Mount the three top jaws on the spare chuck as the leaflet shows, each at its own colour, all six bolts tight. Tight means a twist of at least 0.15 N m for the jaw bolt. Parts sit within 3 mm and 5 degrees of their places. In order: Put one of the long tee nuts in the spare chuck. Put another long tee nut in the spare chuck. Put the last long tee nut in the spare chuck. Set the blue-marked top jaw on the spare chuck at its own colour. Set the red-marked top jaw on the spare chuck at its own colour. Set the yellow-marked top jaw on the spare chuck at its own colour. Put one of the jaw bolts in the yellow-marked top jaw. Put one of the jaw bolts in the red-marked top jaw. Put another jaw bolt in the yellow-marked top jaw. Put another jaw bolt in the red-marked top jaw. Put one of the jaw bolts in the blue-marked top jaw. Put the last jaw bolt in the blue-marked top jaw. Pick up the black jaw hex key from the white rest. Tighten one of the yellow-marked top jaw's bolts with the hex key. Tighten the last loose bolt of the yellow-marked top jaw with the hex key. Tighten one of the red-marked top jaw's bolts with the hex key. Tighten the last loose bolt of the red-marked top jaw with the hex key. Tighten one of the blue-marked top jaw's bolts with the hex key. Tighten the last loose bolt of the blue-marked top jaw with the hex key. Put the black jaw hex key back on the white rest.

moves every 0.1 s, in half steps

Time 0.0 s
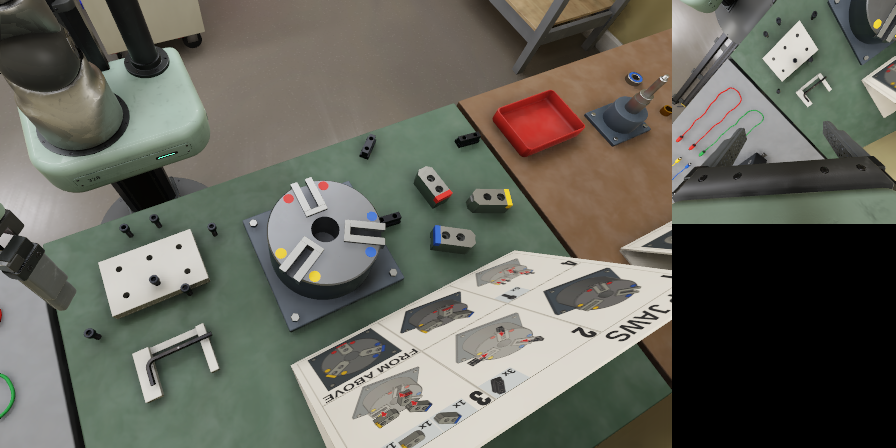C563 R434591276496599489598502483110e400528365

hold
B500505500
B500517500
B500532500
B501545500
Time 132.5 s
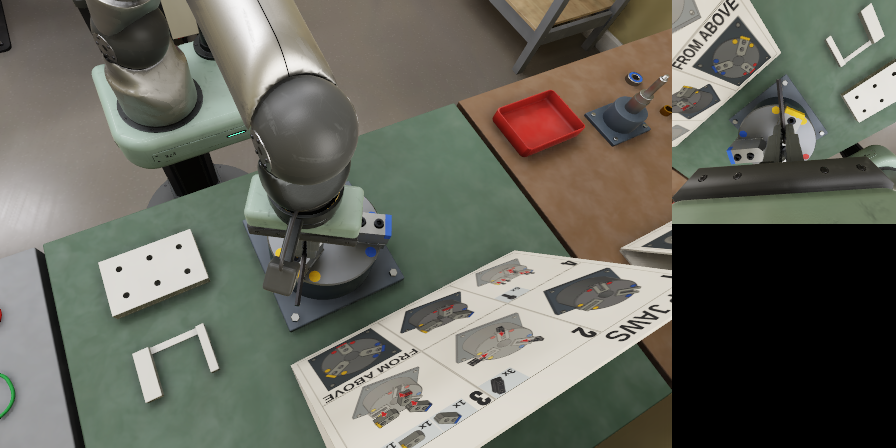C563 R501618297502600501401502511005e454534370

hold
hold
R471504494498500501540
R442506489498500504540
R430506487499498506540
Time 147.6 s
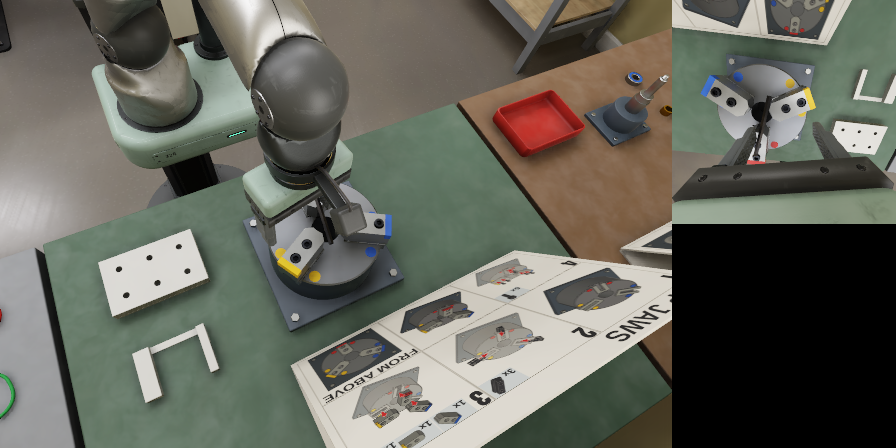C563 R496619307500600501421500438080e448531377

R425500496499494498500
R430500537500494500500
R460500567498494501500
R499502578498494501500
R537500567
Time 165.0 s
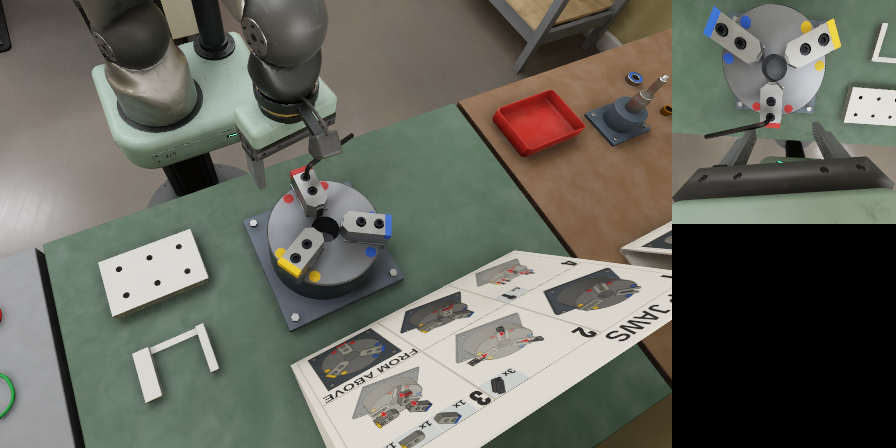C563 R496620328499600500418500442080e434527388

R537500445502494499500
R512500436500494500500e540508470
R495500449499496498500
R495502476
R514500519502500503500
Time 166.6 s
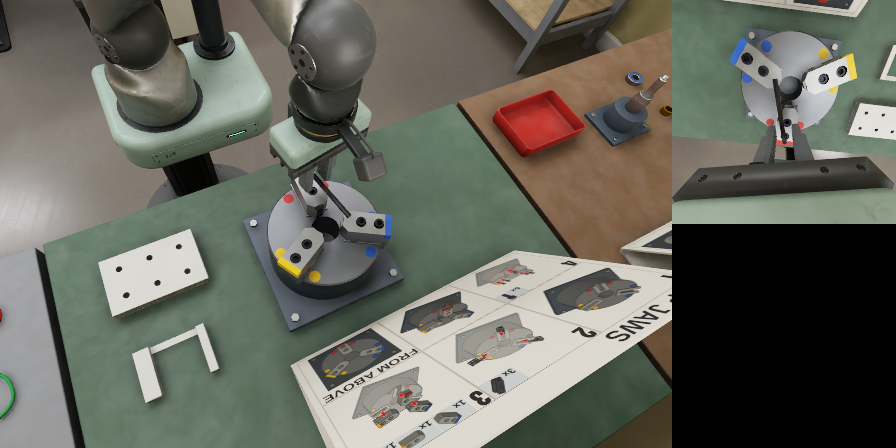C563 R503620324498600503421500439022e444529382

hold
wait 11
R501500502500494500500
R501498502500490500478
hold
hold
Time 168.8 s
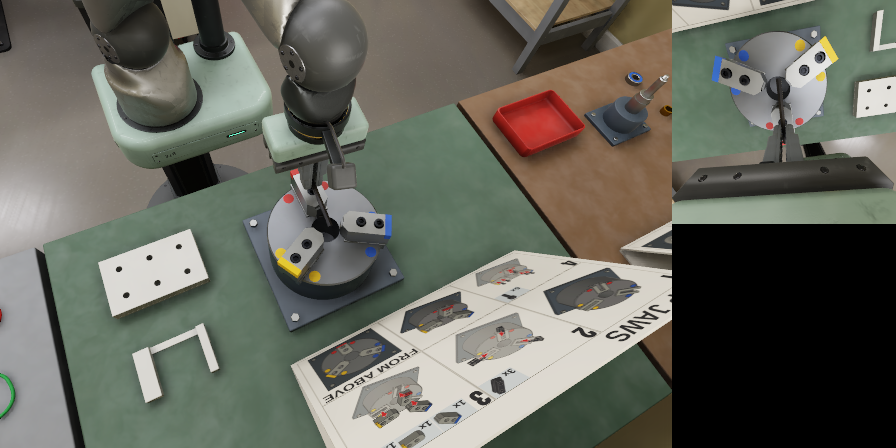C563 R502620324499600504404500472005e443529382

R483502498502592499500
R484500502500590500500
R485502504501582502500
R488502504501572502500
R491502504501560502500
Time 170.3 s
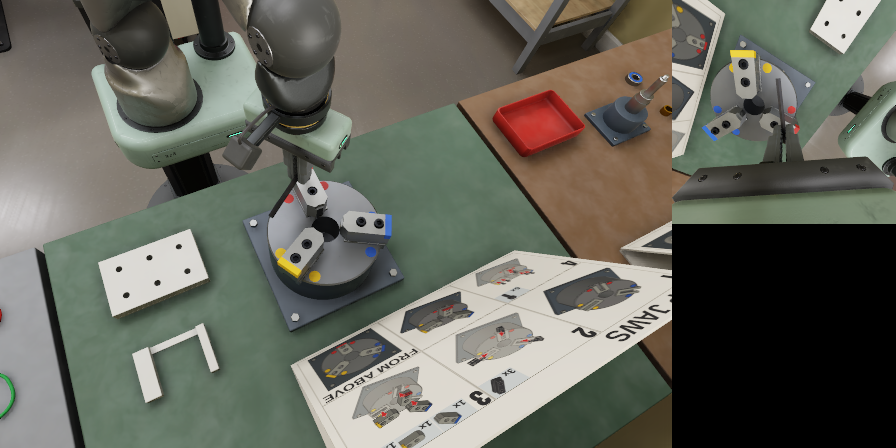C563 R499615324503600503412501547005e438528385

R531478475498464501500
R553484461498448501500
R571492447498434501500
R579498441497424500500
R571508447499432498500
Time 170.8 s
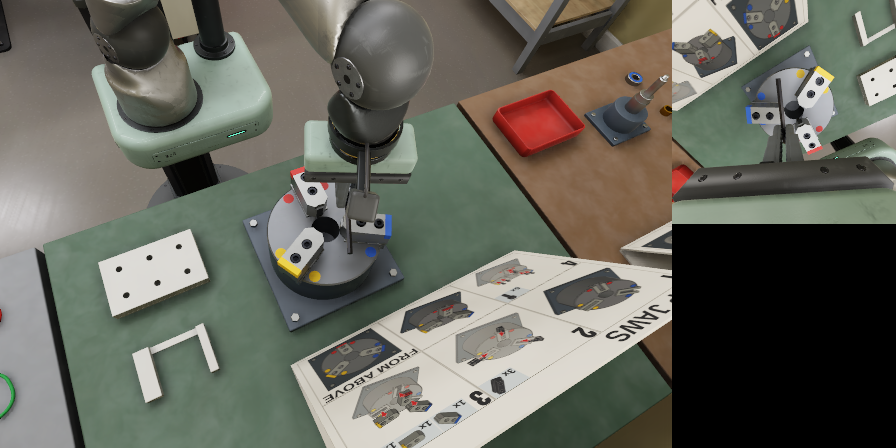C563 R516613311500600503400500491005e453532375

R553512461499448498500
R529516476499466498500
R513516490500482500500
R503508498
R502504499
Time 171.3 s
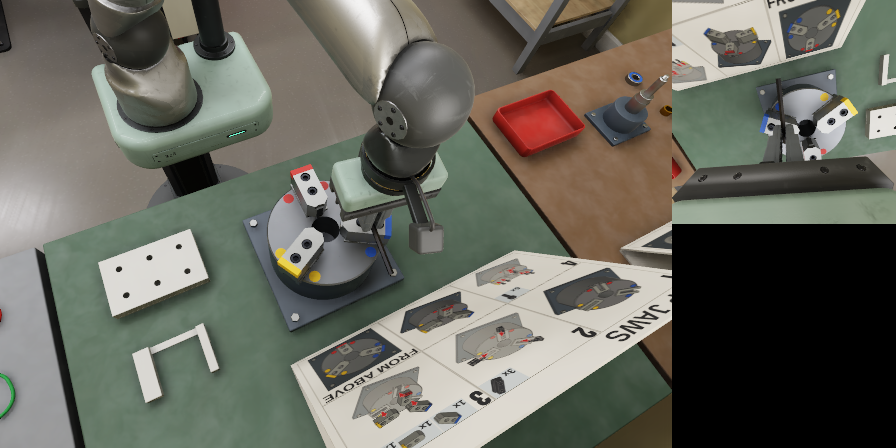C563 R521616307500600503405501469005e460537368

hold
hold
hold
R500500500497498502500
R501502502494498502500
R501504502
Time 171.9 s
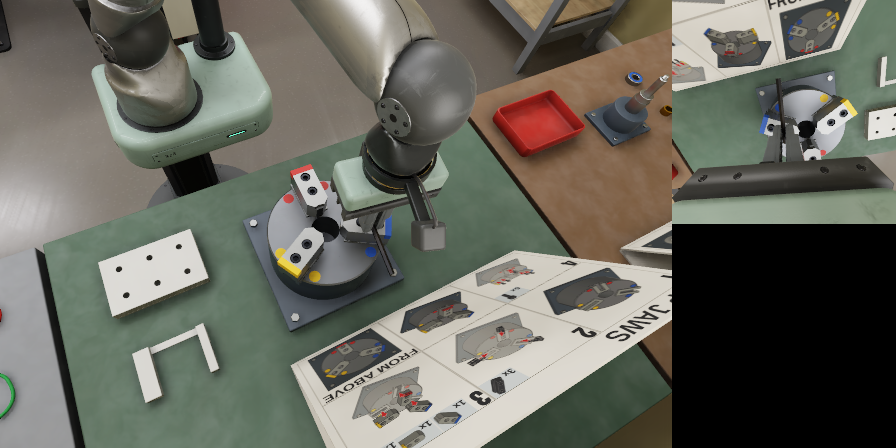C563 R522616307499600500405499468005e460537369

R500504500
R499506498
R500506500
R500506500
R500506500
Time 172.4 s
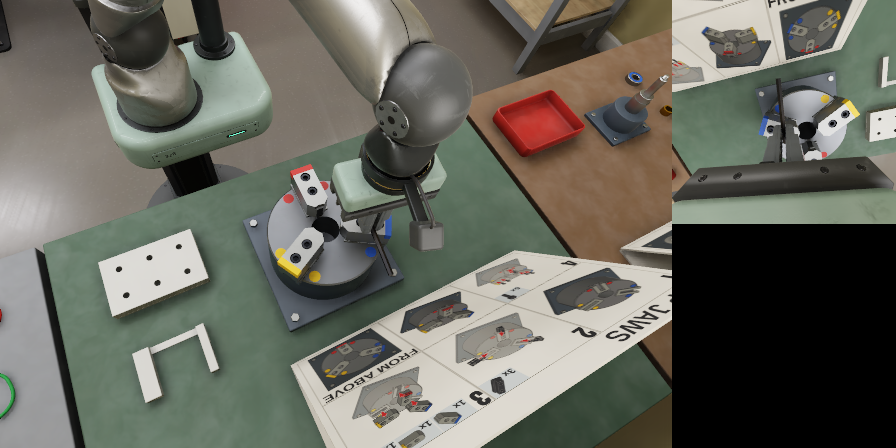C563 R522618307499600500405499468005e460537369

hold
hold
R477504480500500500540
R456506461500500497540
R450504463500498497540
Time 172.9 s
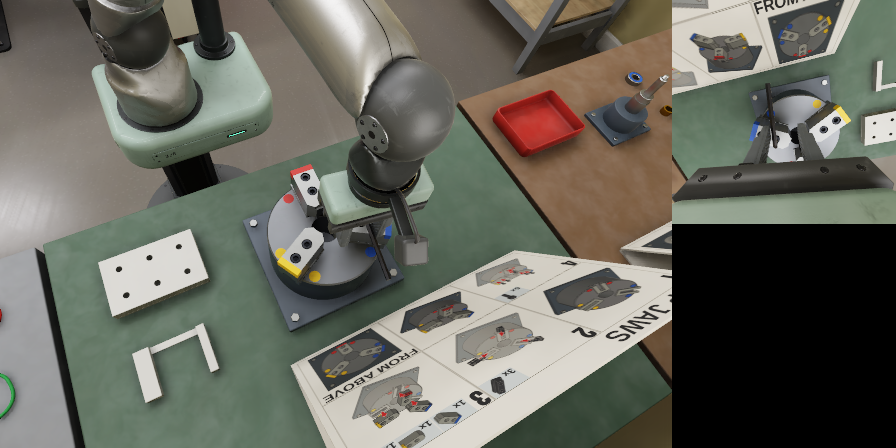C563 R517619302500600500405500468045e459536367

R453500477500496500535
R446500495500496500500
R438500514500496500500
R445500541500494500500
R467500562500494500500
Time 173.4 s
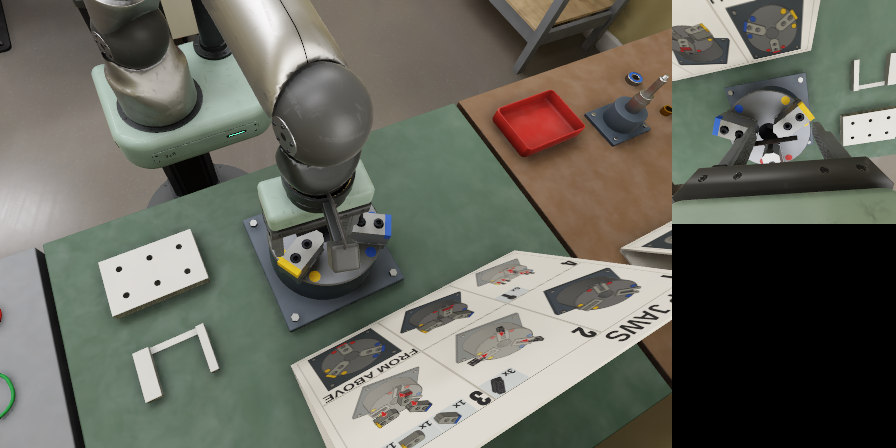C563 R503619302500600500406500465080e450532372

R502500573498494501500
R537500567498494501500
R569502539501494502500
R583500501503494500500
R570502460502494499500
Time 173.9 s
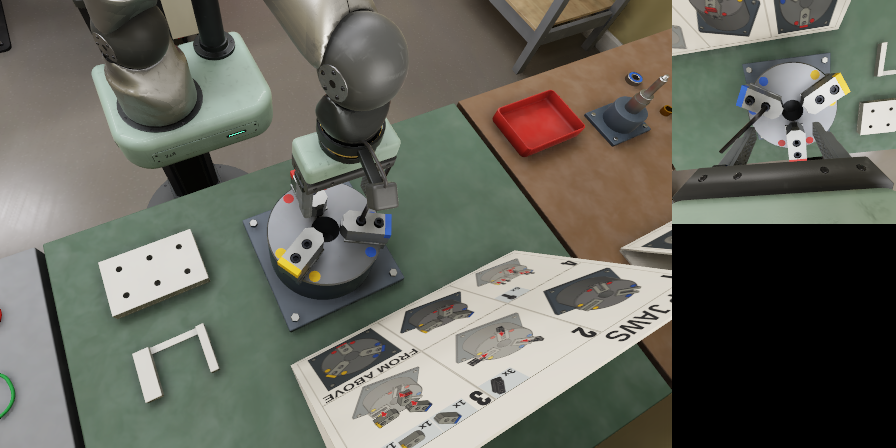C563 R513619316500600500409500459080e451532375

R544502432500494500500e555530457
R505500424500496500500e536524461
R471500431500494500500
R444500455499494498500
R434502482499496498500
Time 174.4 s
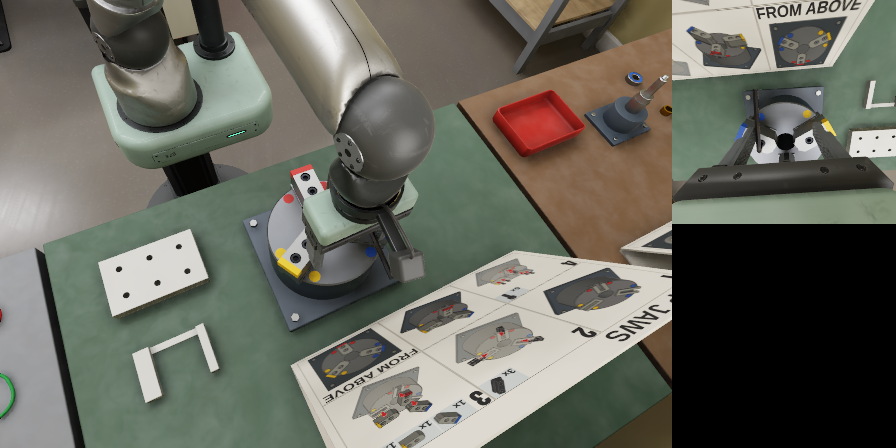C563 R513619299500600500411500454081e458536366

R435500513500496500500
R444498539500494500500
R472500563500494500500
R503500575500494500500
R542500563500494500500
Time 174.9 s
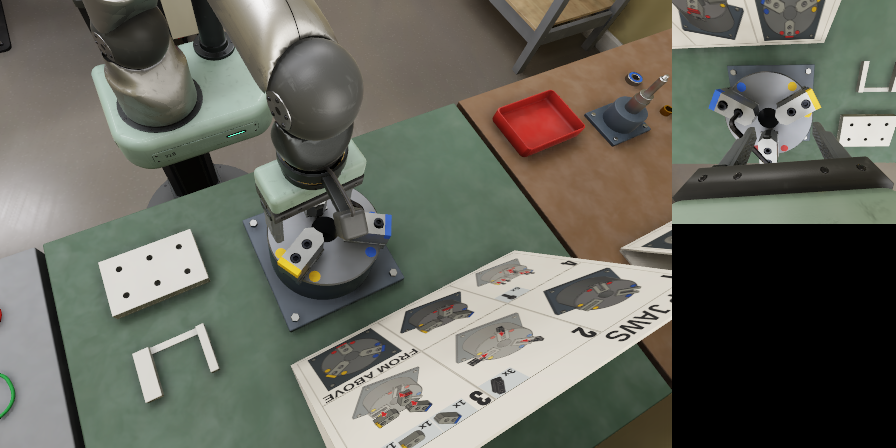C563 R502619311501600500414501450080e447531376

R571500539501494502500
R582502496501494502500
R571502457500494500500
R539500431500494500500
R504502422500494500500
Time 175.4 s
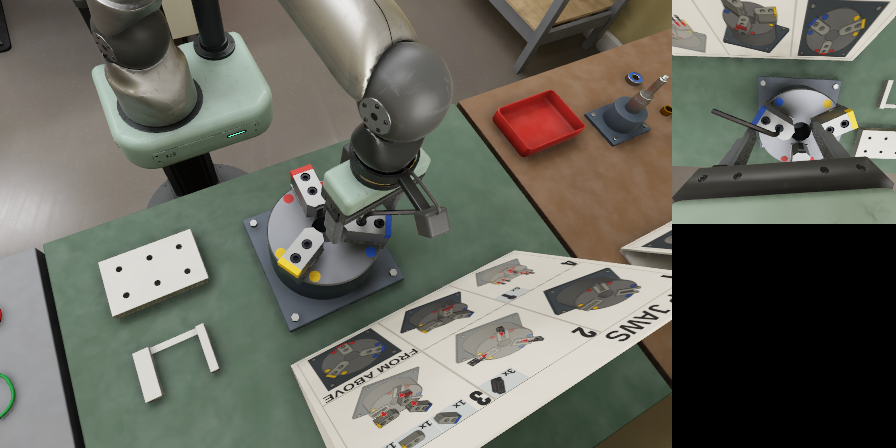C563 R520619307500600500417500445080e458536368

R468502434499494498500
R445500456499496498500
R433498487500496500500
R434500515500494500500
R448500544500494500500
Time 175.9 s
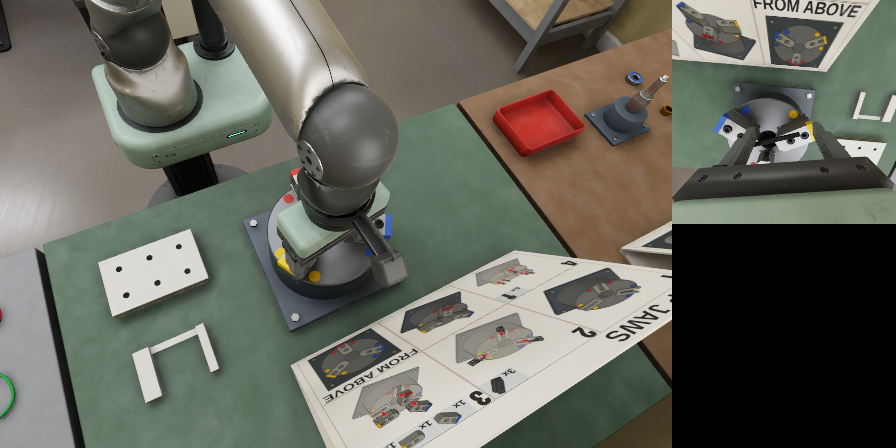C563 R506620299500600500420500440080e453535367

R471500564500494500500
R509500573500494500500
R545500567500494500500
R572500533501494502500
R584500495501494502500
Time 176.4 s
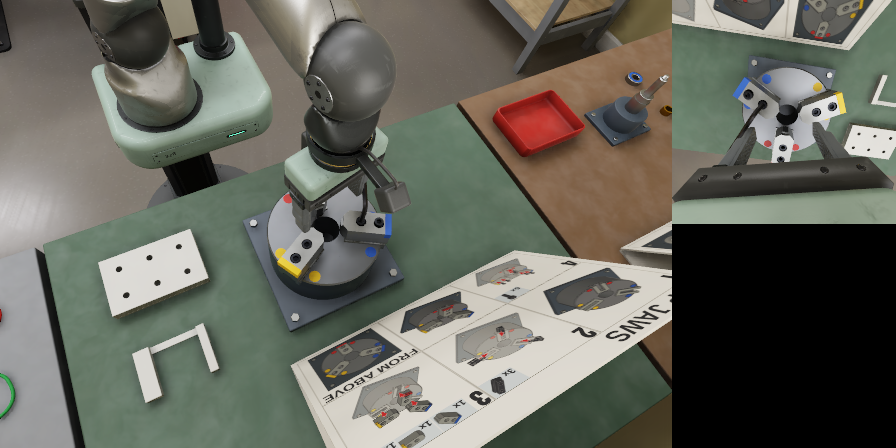C563 R511620314500600500423500436080e450532374

R568502454500494500500
R538502427500494500500
R499502421500496500500
R467502435499496498500
R441498461499494498500
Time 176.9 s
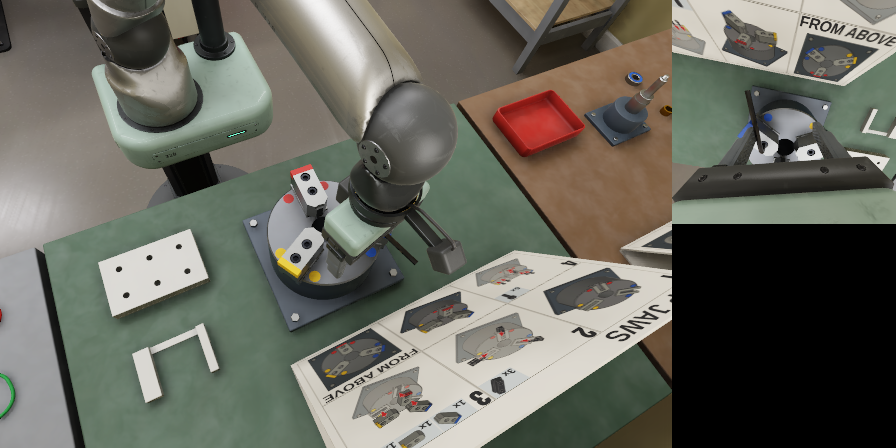C563 R517620298500600500427500432081e459538363

R433500487500494500500
R437500519500494500500
R449500545500494500500
R477500567500494500500
R511500574500494500500
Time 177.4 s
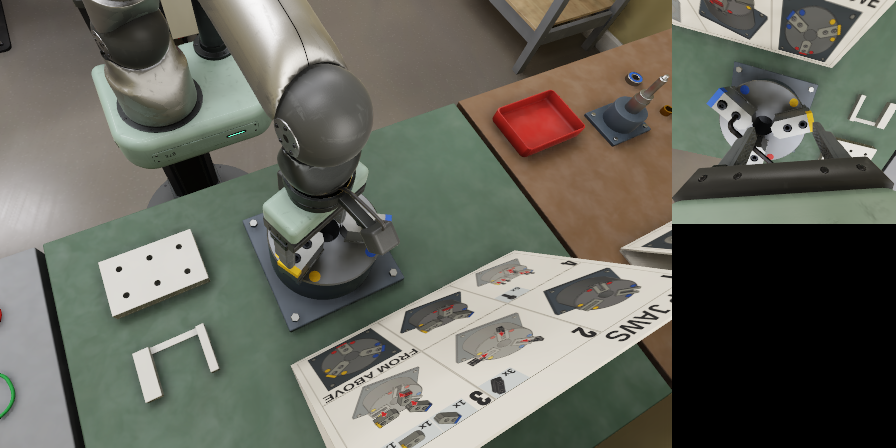C563 R503620305500600500431500428080e449532371

R547500560500494500500
R574500532501496502500
R582502489501494502500
R570502453500494500500
R535502429500494500500
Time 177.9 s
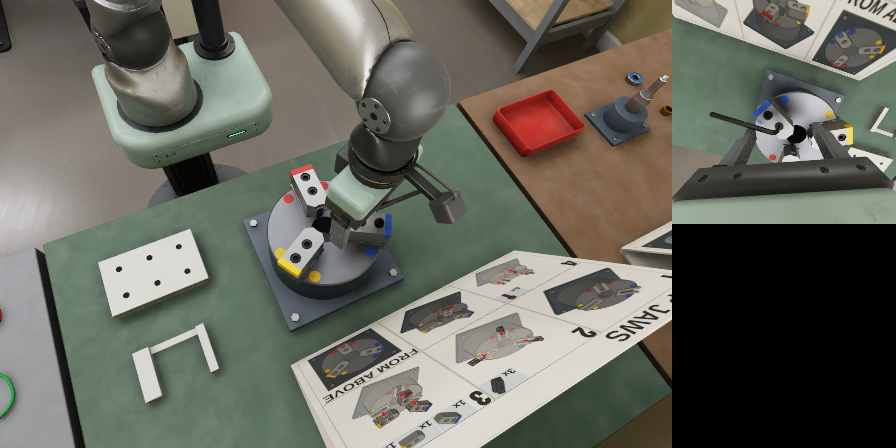C563 R521620308500600500435500424080e457536367

R497500422500494500500
R463500437499496498500
R441500461499496498500
R432500493500494500500
R436500518500494500500
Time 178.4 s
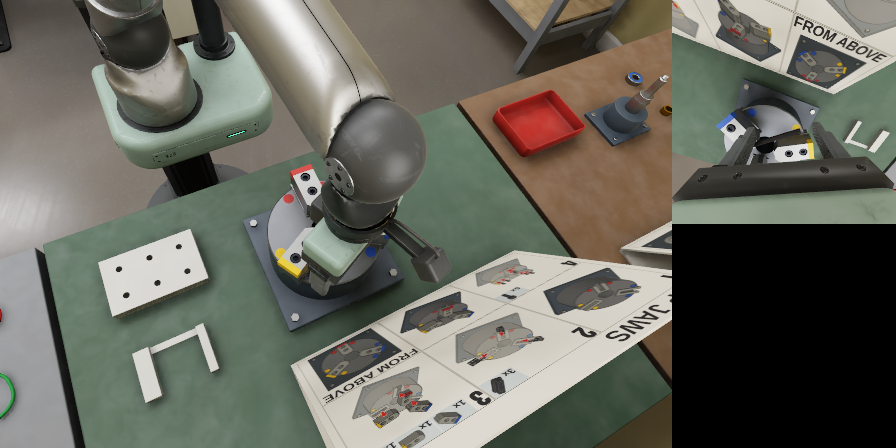C563 R511620295500600500439500421080e455537362

R453500547500494500500
R476500568500494500500
R517500572500494500500
R551500562500494500500
R576500528501494502500
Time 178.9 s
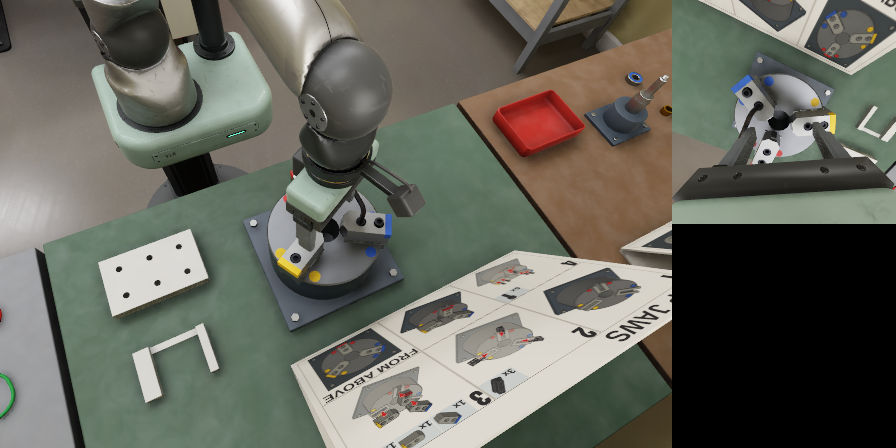C563 R510620311500600500443500418080e449532372

R582500489501494502500e556524471
R565502449500494500500
R537500430
R509500438502498499500
R497500470
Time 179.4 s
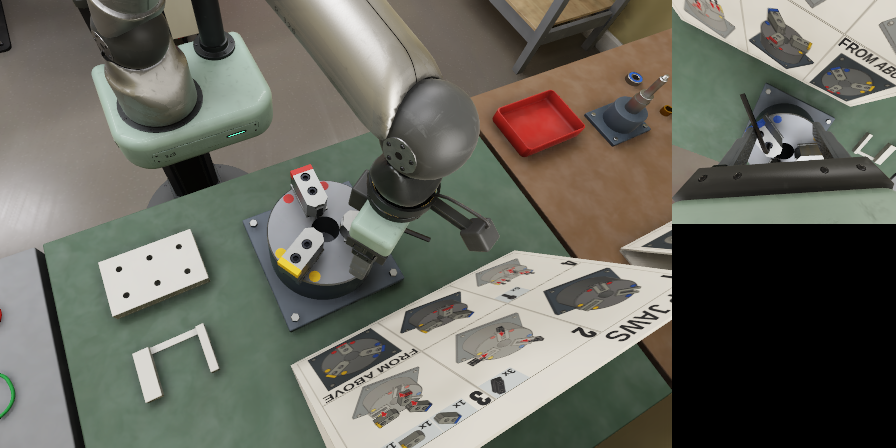C563 R523620301500600500447500415080e461540362

R502498526501498502500
R511496569502498506500
R509496556
R502498519
hold
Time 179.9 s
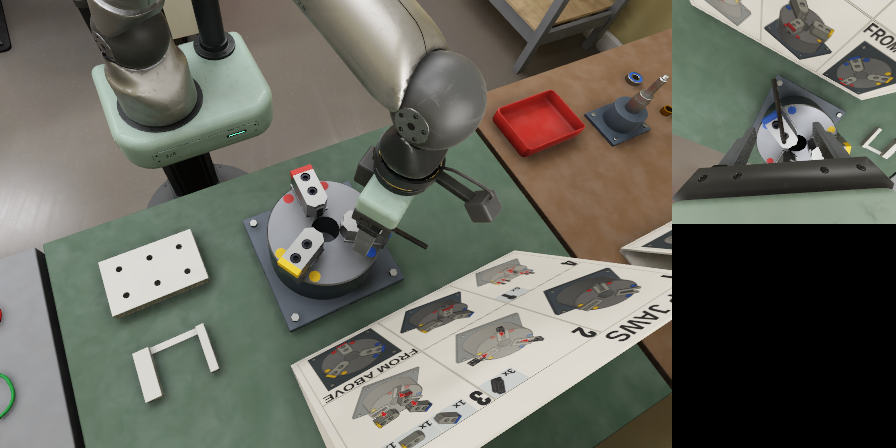C563 R524620308497600502448500415080e461538366

R500500500501500502460
R500502500501500502460
R500502500500500500460
R500500500
hold
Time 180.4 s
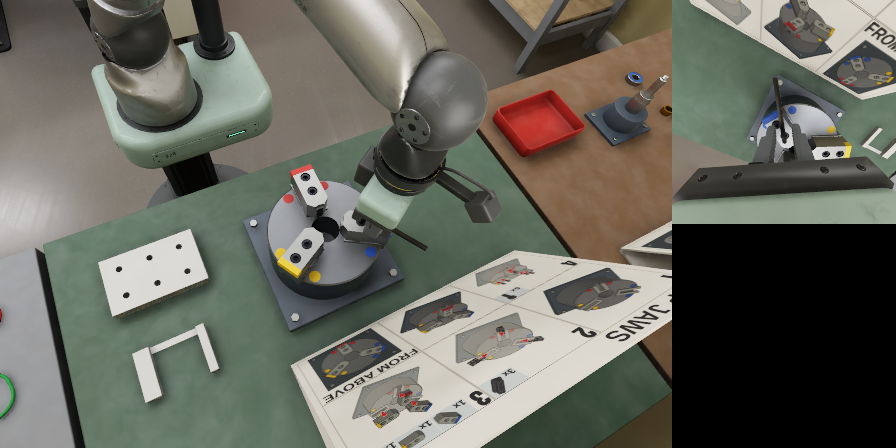C563 R524620309497600502448500415022e461538365

hold
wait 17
R501498502500496500500
R502498503500492500478
R501498502500494500500
hold
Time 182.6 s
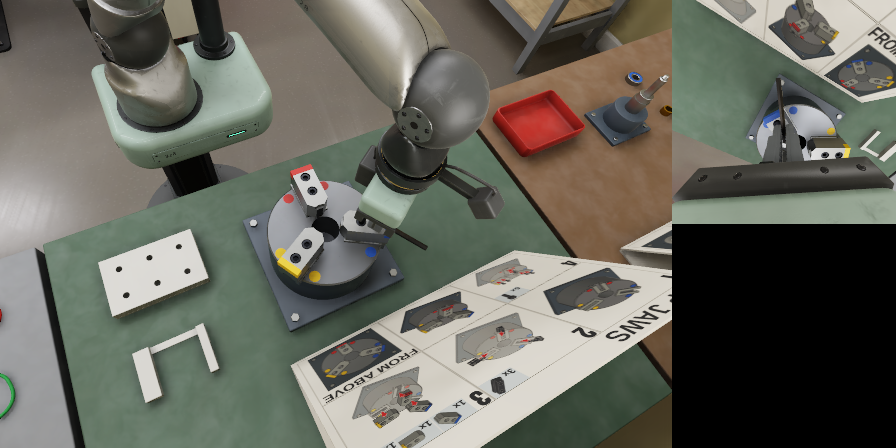C563 R525620309497600502451500413005e461538365

hold
R500500500500502500500
R499502496500522500500
R495502494500546500500
R491502492500568500500
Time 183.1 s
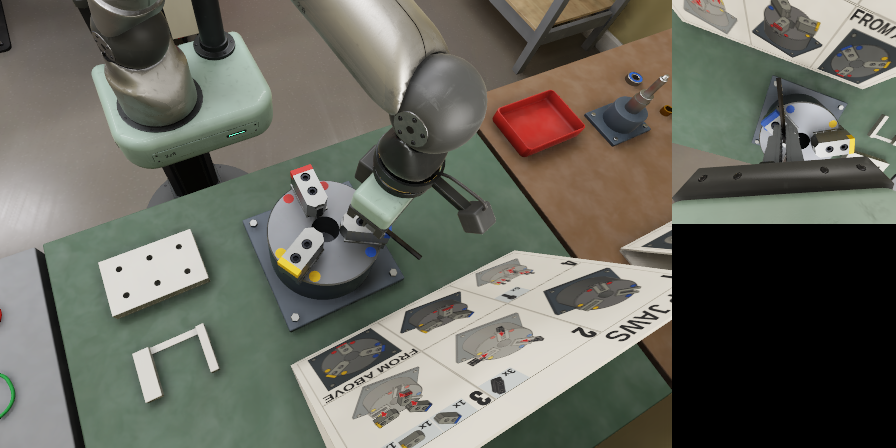C563 R524620308497600503431500427005e461538365

R487502490500586500500
R486502491500592500500
R485502494500590500500
R485502496501582502500
R486502498501572502500
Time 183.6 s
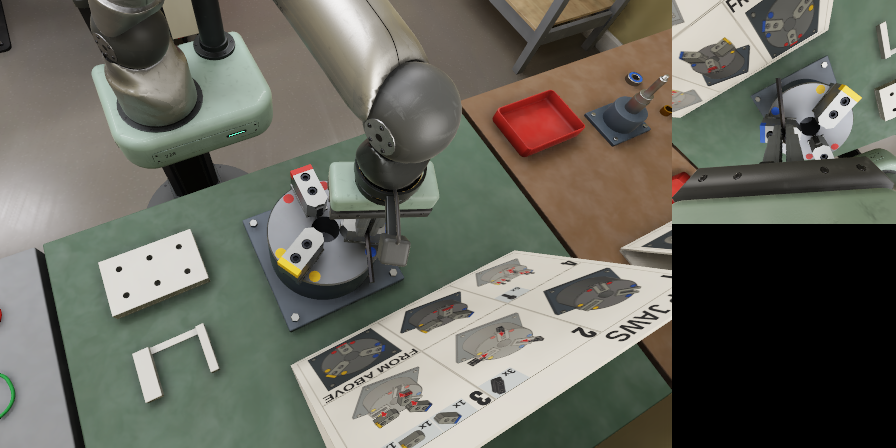C563 R520620306501600504400501500005e461537368

R488502501501560502500
R491502502501546502500
R494502499501526502500
R497502500
hold
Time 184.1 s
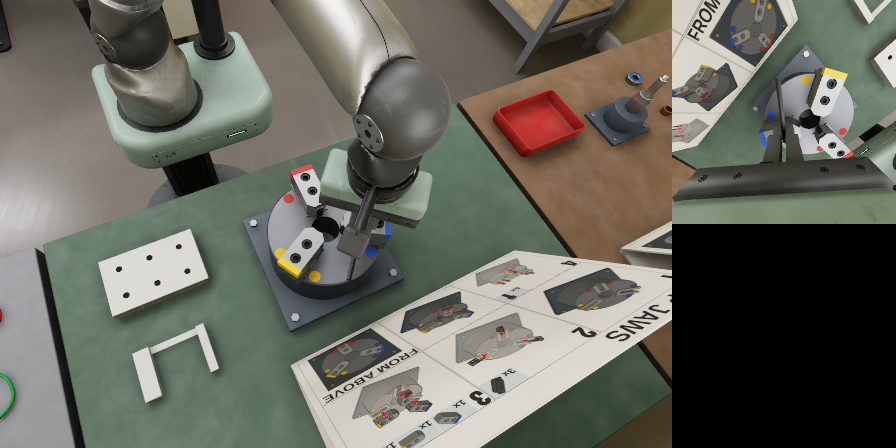C563 R519619306501600503403500526005e460536369

R497502500502504499500
hold
hold
R499502498501492502500
R502500499501482502500
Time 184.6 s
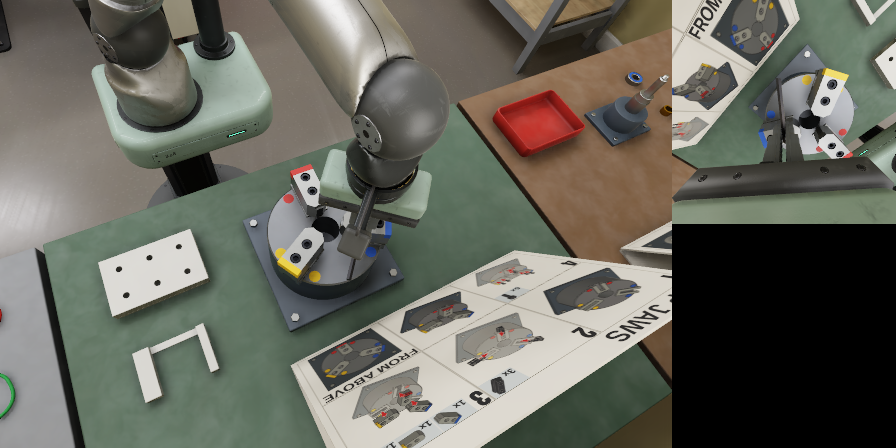C563 R519619306501600504403500523005e460536369

R503494498500484500500
R502484499500488500500
R503474498499484498500
R506468498499476498500
R513472498499456498500
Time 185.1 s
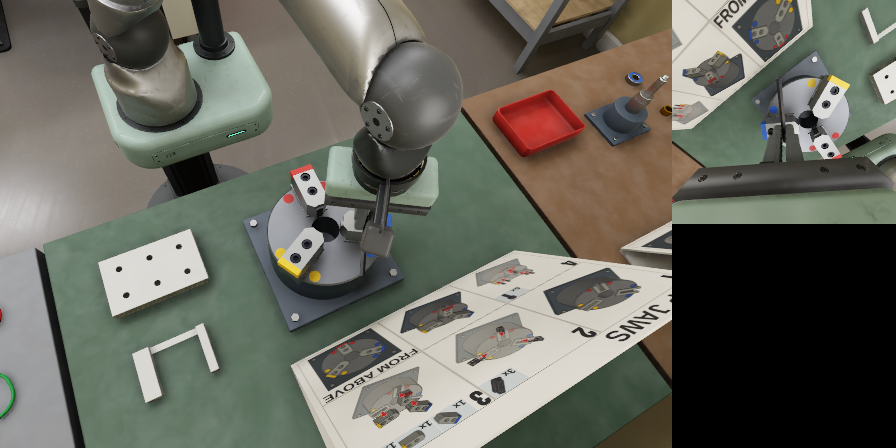C563 R520615306501600504400501504005e460536369

R524488502499434498500
R531494505497420500500
R534496505497414500500
R532502503498422501500
R525506504500436500500
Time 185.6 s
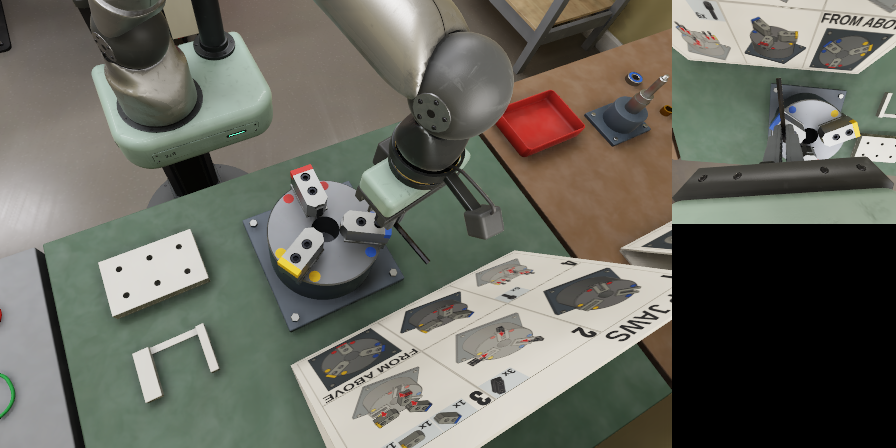C563 R528614307499600502423500436005e462538366

R517508502500458500500
R506508501500478500500
R503506500
R500502500499498498500
hold
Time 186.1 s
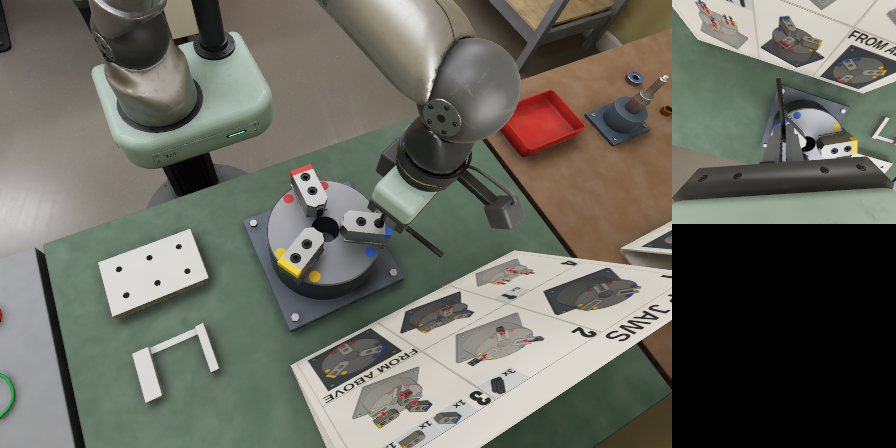C563 R530616308499600502434500425005e463539364

R500500500500500500500
hold
hold
R498500501
R498502501499498498500
R498504501
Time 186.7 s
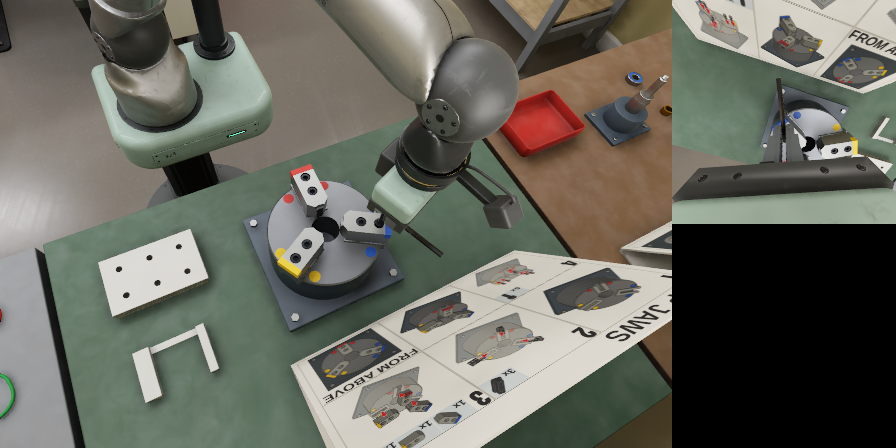C563 R530616308499600501435501424005e463539365

R500504500
R500504500
R500506500
R500508500
R500506500
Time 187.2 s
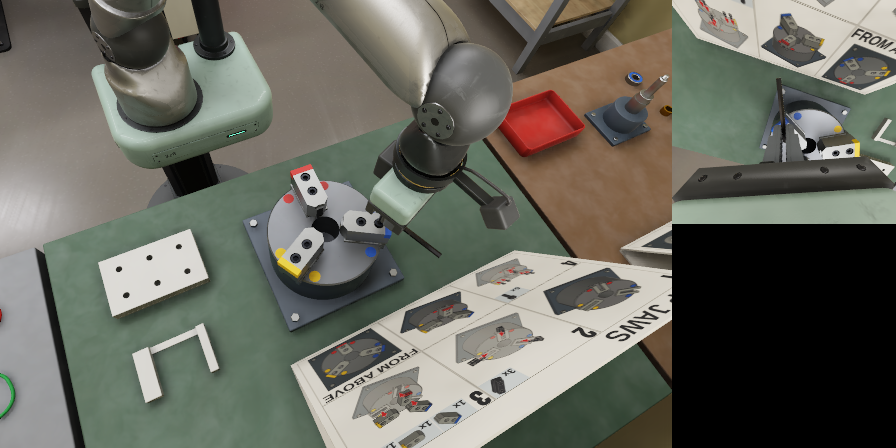C563 R530617308500600501435501424005e463539365

R500504500
hold
hold
R490506470499500498540
R480510443497500500540
R476508438497498500540
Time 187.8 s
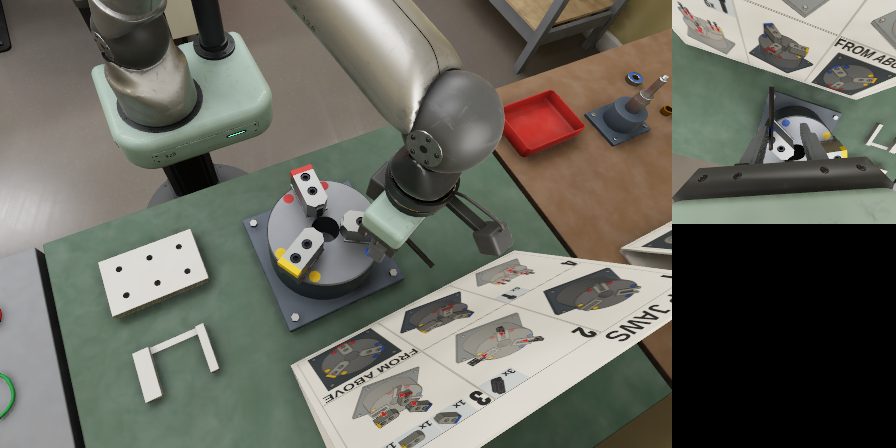C563 R527619300500600501435500424045e463540362

R475502456499496498535
R457500469499496498500
R441500481500496500500
R439498508500494500500
R450500537500494500500
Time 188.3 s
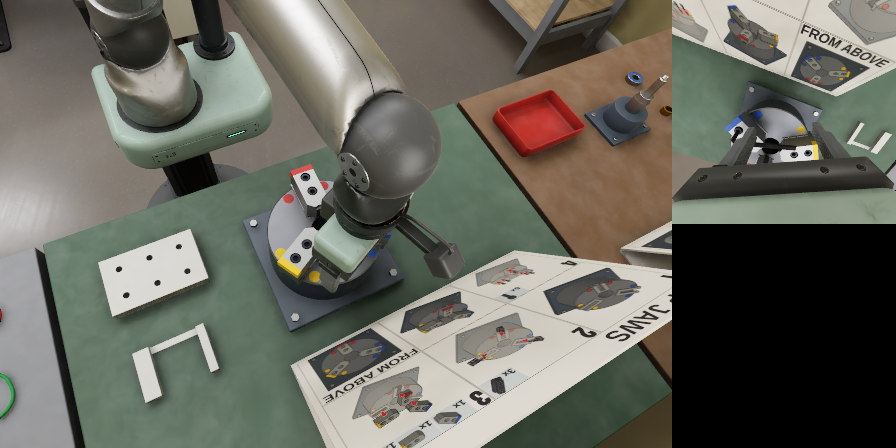C563 R514619297501600500439501421080e457538361

R475500556498494501500
R504500562498494501500
R535500554501494502500
R556500535501494502500
R565502504500494500500
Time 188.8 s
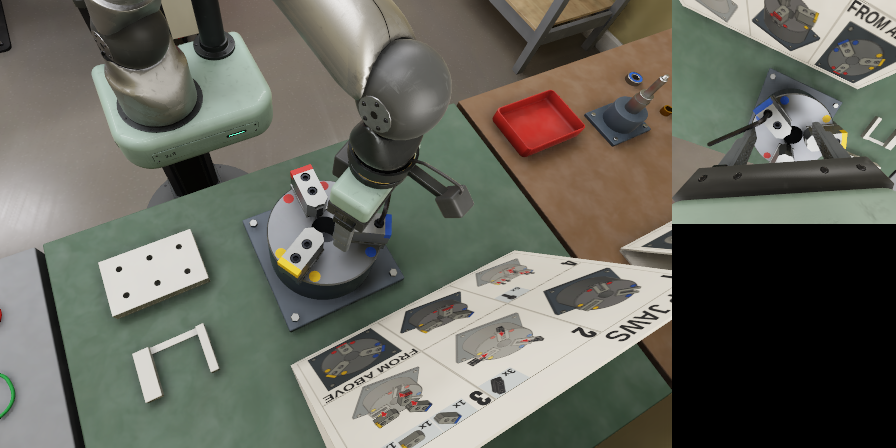C563 R521619309500600500443500418080e455535368

R561500475e549528471
R541502447502496499500
R517502435502494499500
R481500437500494500500
R457500452500494500500
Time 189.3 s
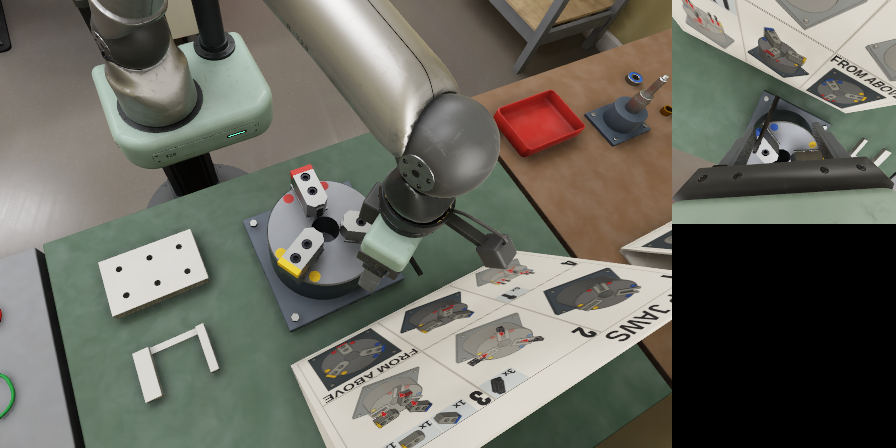C563 R525619295500600501447500415080e464542359

R440500480499494498500
R437500509499494498500
R453498540498494501500
R476500558498494501500
R509500563500494500500
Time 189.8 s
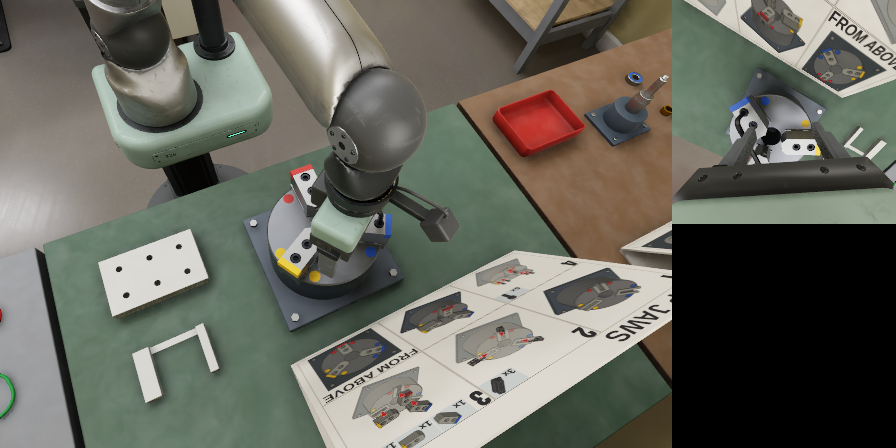C563 R513619303500600500452500412080e454536365

R535500554501496502500
R557502530501494502500
R565502504500494500500
R559502471500494500500
R542502449502494499500
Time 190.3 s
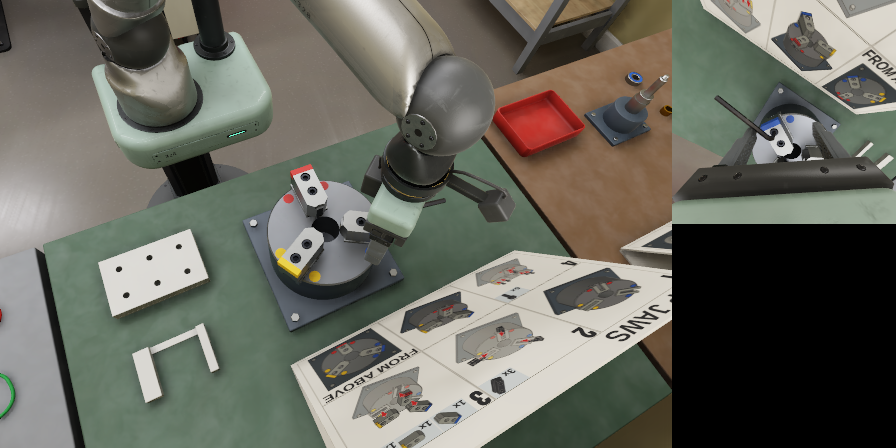C563 R528619304500600500457500410080e461539364

R511500434502496499500
R481500437500496500500
R455500456499494498500
R438502481499494498500
R440500513500494500500
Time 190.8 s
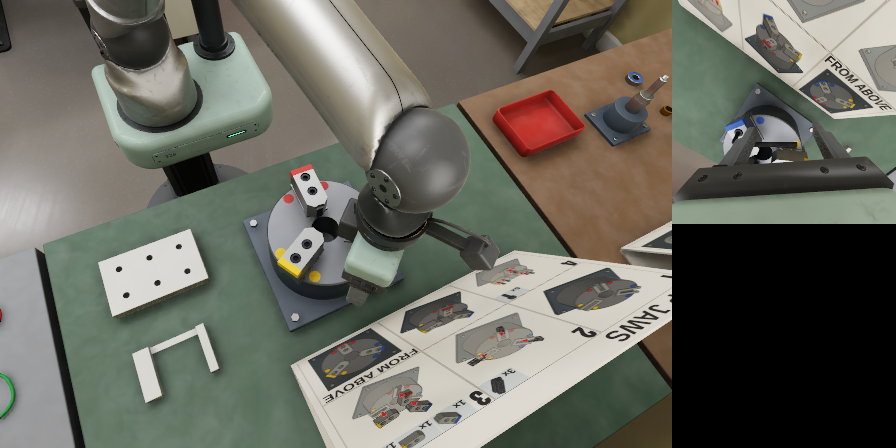C563 R519620293500600500462500408080e460541357

R453500540500494500500
R480500560498494501500
R508498564498494501500
R538500551501494502500
R558500531
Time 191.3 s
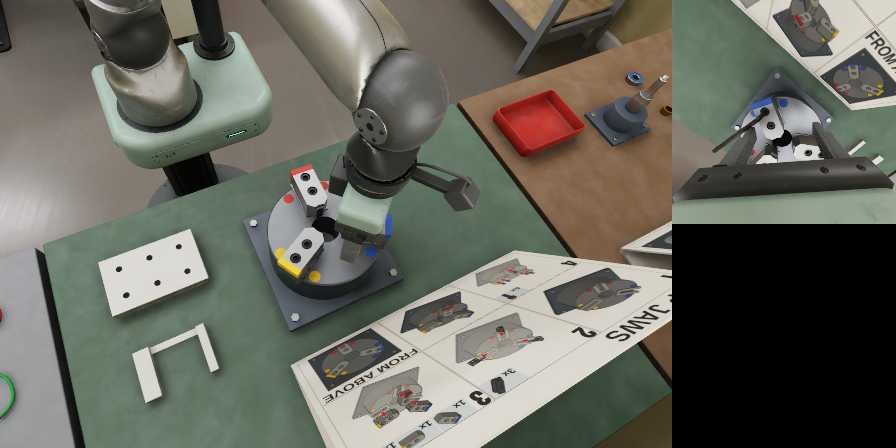C563 R520620307500600500467500406080e455536366

R567502500500496500500
R560500470500494500500
R537500445502494499500
R511502434500494500500
R479502441499494498500
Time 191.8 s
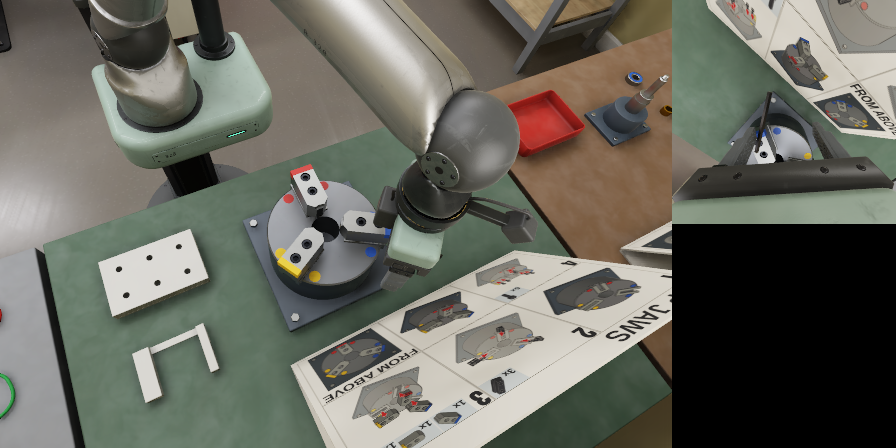C563 R530620296500600500472500404080e465543357

R455502456499494498500
R439498485500494500500
R439500515500494500500
R455500543500496500500
R480500560500496500500
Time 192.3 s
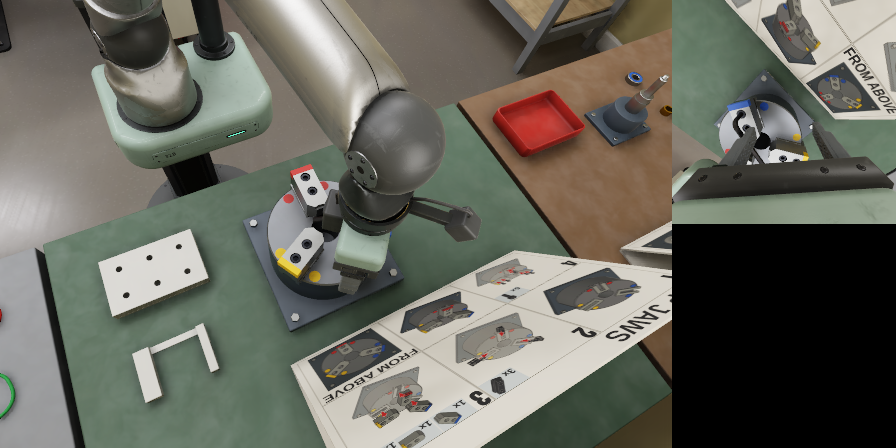C563 R516620299500600500477500403080e456538360

R514500562500494500500
R539500553500494500500
R560500527501494502500
R566500498501494502500
R558502467500494500500
